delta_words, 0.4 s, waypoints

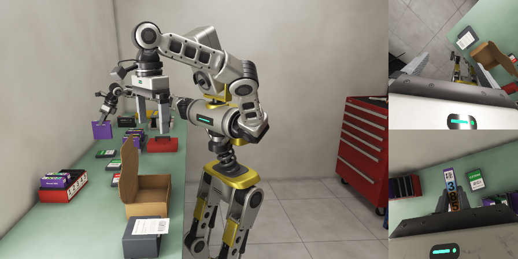R -529 388 1398, -50 87 1, 2 0 100, 21. L -111 182 638, 0 100 0, -58 0 81, 110. Base. Camera 635, -1 30 95, 100 3 0

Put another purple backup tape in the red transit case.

R left 43 up 1 near 145 cw 1 close 9 L right 0 B500500500
